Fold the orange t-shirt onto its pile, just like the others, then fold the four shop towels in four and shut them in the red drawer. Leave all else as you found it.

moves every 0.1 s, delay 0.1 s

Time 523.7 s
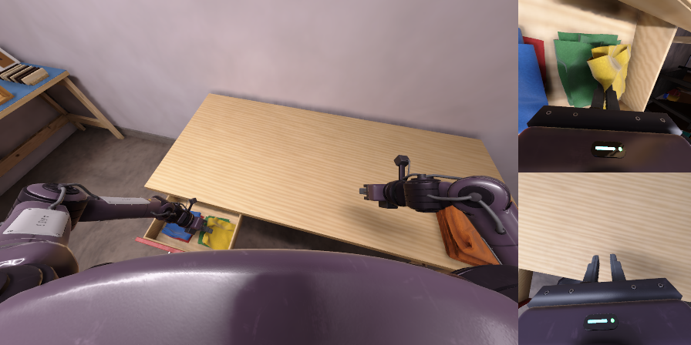C558 R593637313501589546600500499020e617585211 L441714297553583486580445478004e393584277 E500558

L484511503500500498500
L490507502
hold
hold
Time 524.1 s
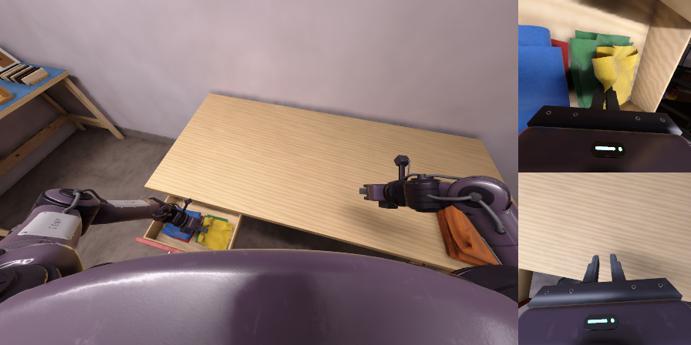C558 R593637313501589546600500499020e617585211 L435719298555582485579443478004e396589277 E500558

L500499499
hold
hold
L500500500
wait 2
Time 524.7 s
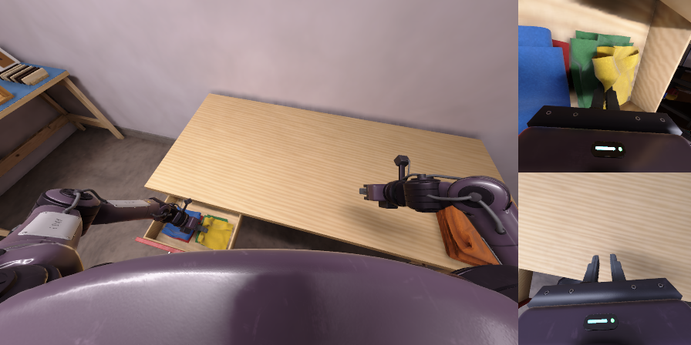C558 R593637313501589546600500499020e617585211 L435719299555582485579443478004e396589277 E500558

L500500499
hold
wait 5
L498503501
L497506502
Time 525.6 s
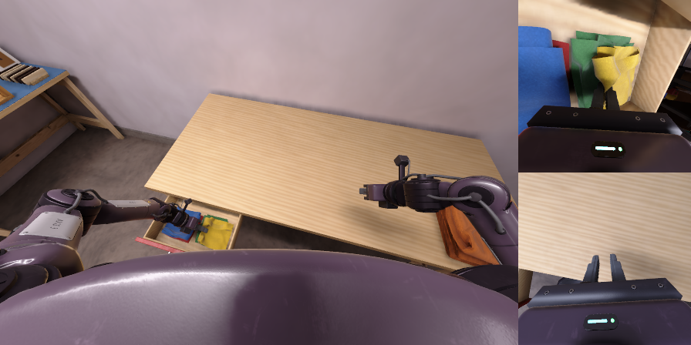C558 R593637313501589546600500499020e617585211 L435719299555582485579443478004e397589277 E500558

L498505501
hold
hold
L500499499
hold
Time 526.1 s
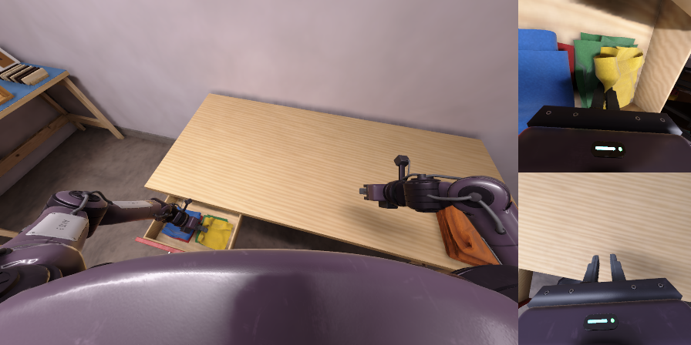C558 R593637313501589546600500499020e617585211 L434721299555582485579443478004e399591277 E500558

hold
L500499499499500500516
hold
L499499500
hold
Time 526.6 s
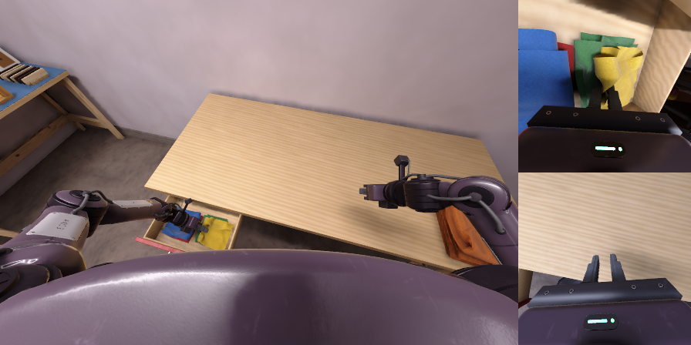C558 R593637313501589546600500499020e617585211 L434721299555582485579443478017e399591277 E500558

hold
L500498499
L498496500
L493490501
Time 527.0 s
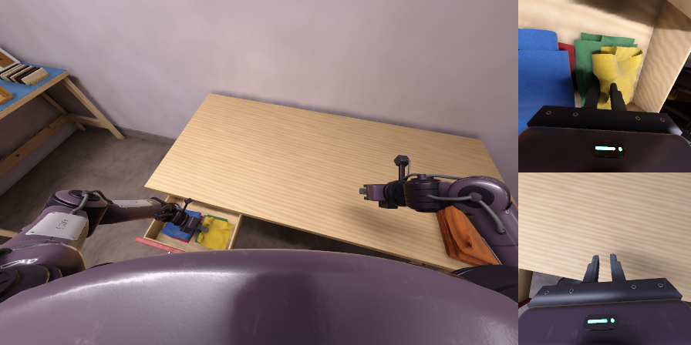C558 R593637313501589546600500499020e617585211 L434720299555582485579443478020e399591277 E500558

L489483502
L484478503
L483475503501500500500
L486470501502499503500
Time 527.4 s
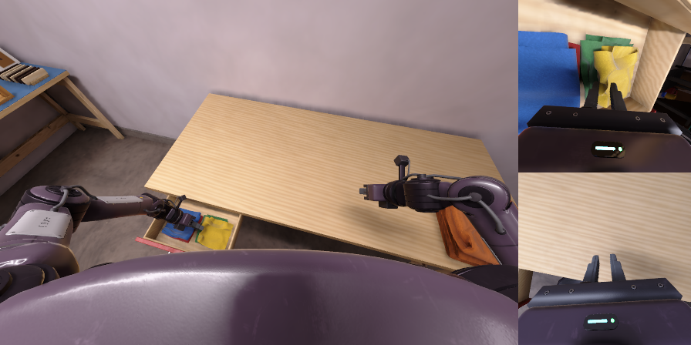C558 R593637313501589546600500499020e617585211 L428713301555582485579443478020e393585277 E500558

L490467499504498506500
L492465497506498507500
L494465495506498508500
L496466493506498509500e477475470
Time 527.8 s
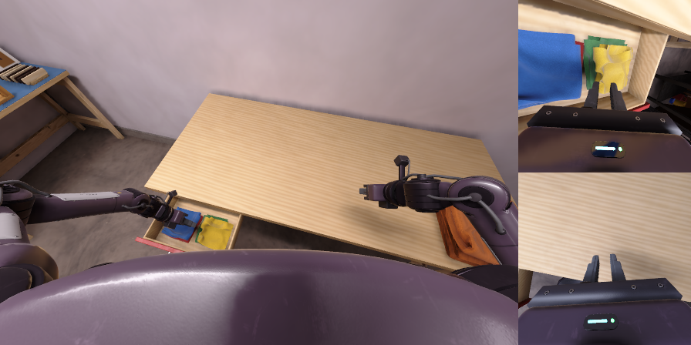C558 R593637313501589546600500499020e617585211 L424698301548588493585452477020e382571271 E500558

L497466491507498510500
L497466489508499511500
L498469491507499510500
L499481494504499506500
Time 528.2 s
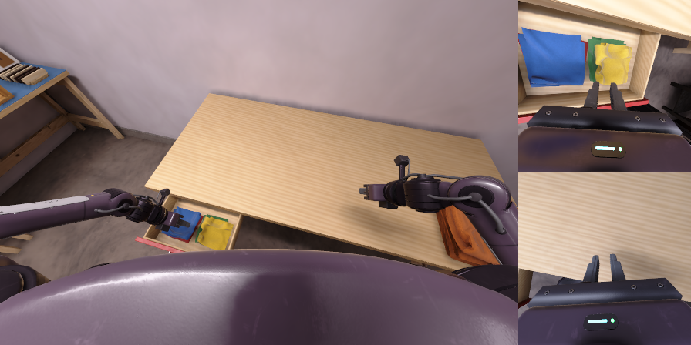C558 R593637313501589546600500499020e617585211 L422683297533594504592469474020e373560257 E500558

hold
hold
hold
hold
